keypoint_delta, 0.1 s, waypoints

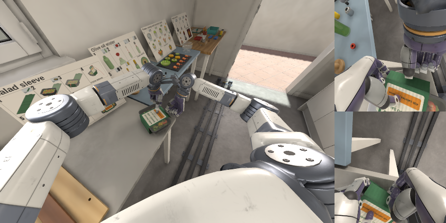R -8 494 406, -72 46 -52, 37 89 27, 0, tips 21 44 80, 17 47 124, 6 44 74, -10 40 66, -22 39 59. L -49 469 426, -6 90 -43, -11 -44 -89, 33, tips 14 -13 124, 15 -80 126, 7 -43 74, -10 -40 66, -21 -39 59. Base. Camera 1304, 0 76 65, 100 0 0

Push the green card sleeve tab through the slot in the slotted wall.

R499499499501503501502503501t500500500i499501500m500500500r500500500l500500500 L492501495514516525506499504t504495500i500499500m500500500r500500500l500500500 B500500500
